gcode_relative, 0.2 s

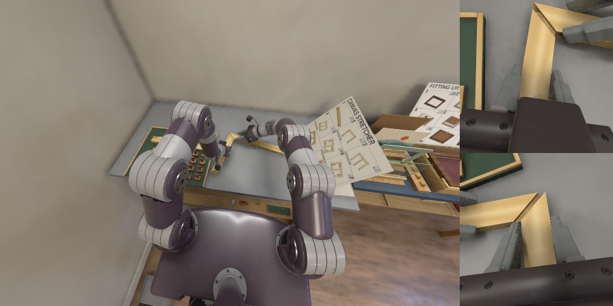R 609 48 25, 16 75 -64, 98 -21 0, 40. L 522 112 24, 69 -14 -71, -20 -98 0, 40. Base. Camera 14 11 735, 55 8 -83, 15 -99 0

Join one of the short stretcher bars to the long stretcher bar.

T1 G91 G1 X0.0 Y0.0 Z0.0 A0.0 B0.0 C0.0 S29.4
T2 G91 G1 X0.7 Y0.1 Z0.0 A0.0 B0.0 C0.0 S0.0
